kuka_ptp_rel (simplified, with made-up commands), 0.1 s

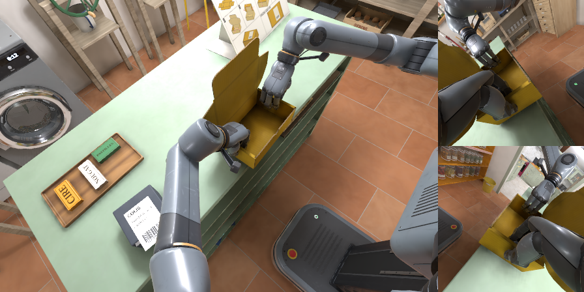R joints 34 47 -29 108 88 -82 -44, 518 -123 54, -2 -1 -100, -4 100 0, 4, tips 16 35 123, 24 55 125, 6 56 124, -13 56 121. L joints 71 67 -87 94 -53 47 112, 509 96 52, -1 -1 -100, -4 100 -1, 4, tips 16 -37 123, 24 -57 124, 6 -58 125, -14 -58 121. Torso joints 647. Base. Camera 311 339 646, 37 -32 -87, -75 -65 -8

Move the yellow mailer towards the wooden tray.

R: GRIP(0.0)
L: GRIP(0.0)
